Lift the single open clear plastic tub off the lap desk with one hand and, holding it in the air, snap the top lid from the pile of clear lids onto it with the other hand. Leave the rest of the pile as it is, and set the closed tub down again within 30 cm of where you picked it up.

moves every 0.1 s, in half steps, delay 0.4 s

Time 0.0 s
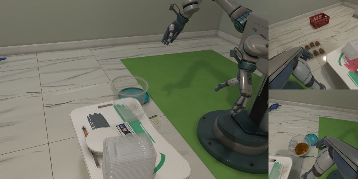C532 R548602543464585462489536592093t515490622i521603619m504605623r487605619l472601598e615537607 L594617425450585517468463588093t515510622i521397619m504395623r487394619l472398598e678559388

hold
R500504500 L500504500
R500516500e500516500 L500516500e500516500
R500530500e500532500 L500530500e500532500
R500542500e500542500 L500542500e500542500
R500550500e497544501 L500550500e498542499
R500550500e497542501 L500548500e498540499
R500542500e500538500 L500542500e500538500
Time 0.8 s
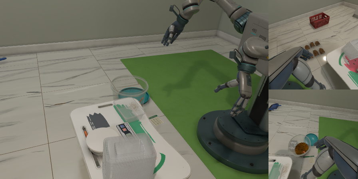C532 R548604543464585462489536592093t515490622i521603619m504605623r487605619l472601598e615538607 L594619425450585517468463588093t515510622i521397619m504395623r487394619l472398598e678561388

R500536500e501538498 L500538500e500538500
R500538500e500540500 L500538500e500540500
R500538500e500538500 L500536500e500538500
R500538500e500538500 L500540500e500538500
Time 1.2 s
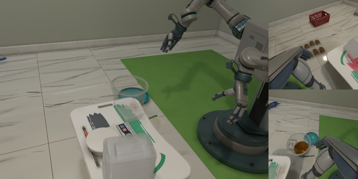C532 R548615543464585462489536592093t515490622i521603619m504605623r487605619l472601598e614549607 L594631425450585517468463588093t515510622i521397619m504395623r487394619l472398598e677572388

R500538500e500540500 L500540500e500538500
R500538500e500540500 L500538500e500540500
R500536500e500538500 L500534500e500540500
R500528500e503534499 L500528500e502536501
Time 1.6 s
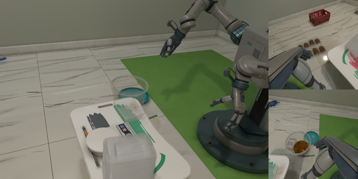C532 R548624543464585462489536592093t515490622i521603619m504605623r487605619l472601598e614558607 L594639425450585517468463588093t515510622i521397619m504395623r487394619l472398598e677580388

R500514500e503522499 L500516500e502524504
hold
hold
hold
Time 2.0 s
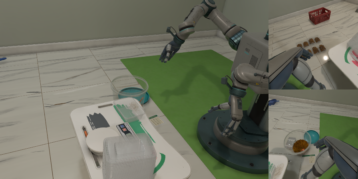C532 R548631543464585462489536592093t515490622i521603619m504605623r487605619l472601598e615566607 L594647425450585517468463587093t515510622i521397619m504395623r487394619l472398598e677589388

hold
R497504498501496503500t500502500i500498501m500498500r500498500l500499501
R494506494502488504500t500512500i500489503m500488500r500488500l500492504
R489510488504480508500m500488500l500492504
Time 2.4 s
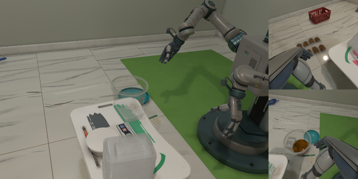C532 R548632543464585462489536592093t515490622i521603619m504605623r487605619l472601598e615567607 L594647425450585517468464588093t515510622i521397619m504395623r487394619l472398598e678590388

R485514483504472512500t500511500i500490503m500489500r500490499l501492504
R480518479506466516500t500512500i500491502m500488500r500490500l501493503
R477520477508460517500t500511500i500483501m500488500r500488500l500493503
R476520474508458517500t500509500i500487501m500488500r500488500l500490503
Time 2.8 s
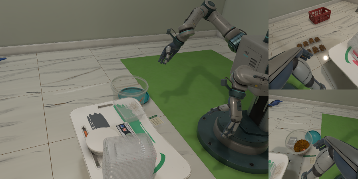C532 R547632542464585461483535592085t515497622i521597621m504598623r488598620l472597601e615567607 L594647425450585517468463588093t515510622i521397619m504395623r487394619l472398598e678590388

R476522474507458519500t500506500i500491500m500488500r500489500l500489503
R475522476508456520500t500505500i500495500m500495500r500494500l500489502
R475520476508456520500t500505500i500495500m500494500r500495500l500497501
R476520474507456519500t500507500r500496500l500496501
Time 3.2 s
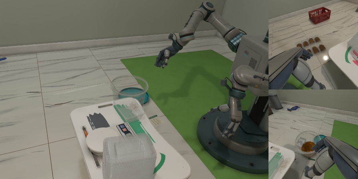C532 R542636537466583456455527585056t515511622i521581623m504583623r488584620l472588605e614569608 L594647425450585517468463588093t515510622i521397619m504395623r487394619l472398598e678590388

R475522473507456519500t500500499i500496499
R473520475508456520500t501513496i499490498m500494498
R473520475507458519500t500503499i500499499m500499499
R473522475507458519500t501512498i500496499m500497499
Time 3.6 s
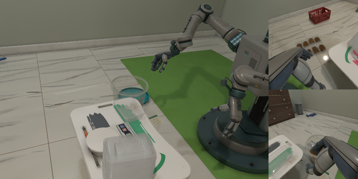C532 R537641531470581450427514566040t515518622i521573624m504574623r488575620l472577607e612573609 L594647425450585517468463588093t515510622i521397619m504395623r487394619l472398598e678590388

R473524475507458519500t499497502i500506501m500503501
R473526475508456520500
R473526475509456518500e483528496
R473526475508456517500e481530492
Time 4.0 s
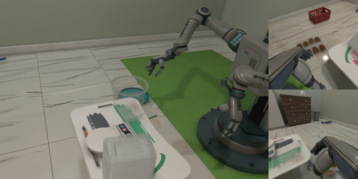C532 R531646524477580445407498536027t516526620i521568622m504570622r488573620l472574608e610579610 L594647425450585517468464588093t515510622i521397619m504395623r487394619l472398598e678590388

R473526475507456519500e478526486
R475526473507458519500
R473526472507458519500
R473528472507456519500
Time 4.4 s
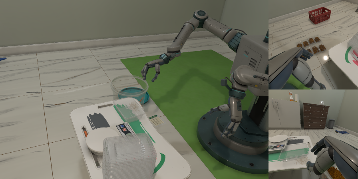C532 R526651518484581444401485506033t515523622i521572623m504572623r488573620l472574608e607583609 L594647425450585517468464588093t515510622i521397619m504395623r487394619l472398598e678590388

R473526475507456519500
R473526475507458519500
R475524473507460519500
R476522474506464516500
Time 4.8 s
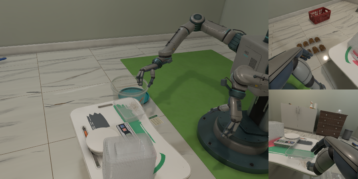C532 R521657512491583444408472473033t515523622i521572623m504572623r488573620l472574608e602587604 L594647425450585517468464588093t515510622i521397619m504395623r487394619l472398598e678590388

R480518479506470513500
R486514486503478509500
R493510493503486507500
hold
